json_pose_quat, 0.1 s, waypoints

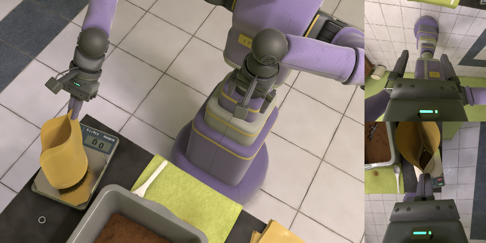R 516 -269 1007, 59 4 -80, 8 -100 0, 0. L 322 59 1119, 0 0 -100, 0 -100 0, 68. Camera 852 138 1910, -45 -18 -88, -52 85 9
{"right": {"position": [0.516, -0.269, 1.007], "rotation": [0.010, -0.949, -0.036, -0.312], "gripper": 0.000}, "left": {"position": [0.322, 0.059, 1.119], "rotation": [0.001, -1.000, 0.000, 0.001], "gripper": 0.068}}

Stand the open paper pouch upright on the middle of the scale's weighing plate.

{"left": {"position": [0.323, 0.059, 1.119]}}
